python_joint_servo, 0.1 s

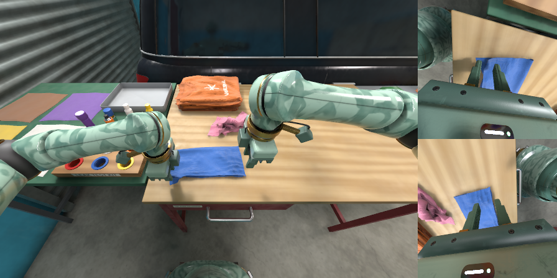R joints 99 36 -81 125 128 -120 40, 421 -116 911, 6 0 -100, -100 0 -6, 32. L joints 81 37 -76 127 115 -124 39, 413 127 838, 7 0 -100, 100 0 7, 26. Torso joints 221. Base. Head 0 49. Camera 197 0 1251, 66 0 -75, 0 -100 0
right.servo_j([1.730, 0.623, -1.414, 2.180, 2.237, -2.103, 0.696])
right.gripper.move(0.032)
left.servo_j([1.414, 0.652, -1.335, 2.214, 2.006, -2.170, 0.677])
left.gripper.move(0.026)
torso.move(0.221)
base.move(0.000, 0.000, 0.000)
head.move(0.000, 0.850)

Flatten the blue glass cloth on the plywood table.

left.servo_j([1.361, 0.652, -1.339, 2.204, 1.936, -2.152, 0.649])
head.move(0.000, 0.848)
